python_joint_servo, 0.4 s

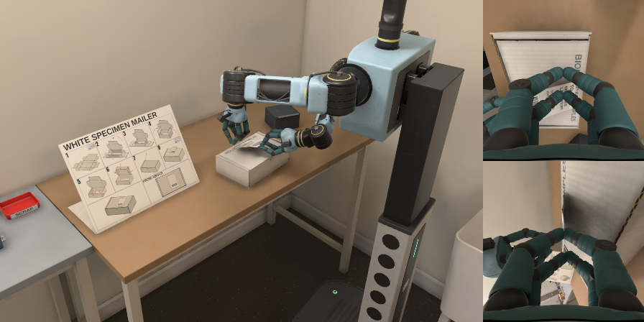R joints 58 13 -119 104 -21 -87 -63, 432 43 122, 91 20 -36, -37 1 -93, 0, tips 19 -5 130, 19 6 131, -19 8 131, -19 -1 128. L joints 87 24 -109 79 91 -70 -127, 519 107 137, 0 1 -100, 100 -5 0, 0, tips 19 6 131, 19 -7 130, -19 -7 130, -19 6 130. Torso joints 848. Base. Camera -428 1284 991, 52 -67 -53, -78 -62 1
right.servo_j([1.014, 0.219, -2.069, 1.818, -0.360, -1.525, -1.092])
right.gripper.move(0.000)
right.move_thumb(0.019, -0.005, 0.130)
right.move_index(0.019, 0.006, 0.131)
right.move_middle(-0.019, 0.008, 0.131)
right.move_ring(-0.019, -0.001, 0.128)
left.servo_j([1.525, 0.418, -1.910, 1.380, 1.592, -1.217, -2.225])
left.gripper.move(0.000)
left.move_thumb(0.019, 0.006, 0.131)
left.move_index(0.019, -0.007, 0.130)
left.move_middle(-0.019, -0.007, 0.130)
left.move_ring(-0.019, 0.006, 0.130)
torso.move(0.848)
base.move(0.000, 0.000, 0.000)

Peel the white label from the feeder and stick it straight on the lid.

right.servo_j([1.010, 0.226, -2.059, 1.828, -0.329, -1.508, -1.095])
right.move_thumb(0.019, 0.010, 0.123)
right.move_index(0.019, -0.017, 0.116)
right.move_middle(-0.019, -0.014, 0.118)
right.move_ring(-0.019, 0.015, 0.118)
left.servo_j([1.506, 0.245, -1.910, 1.272, 1.611, -1.209, -2.152])
left.move_thumb(0.019, 0.004, 0.130)
left.move_index(0.019, -0.003, 0.129)
left.move_middle(-0.019, -0.003, 0.129)
left.move_ring(-0.019, 0.003, 0.129)
torso.move(0.846)
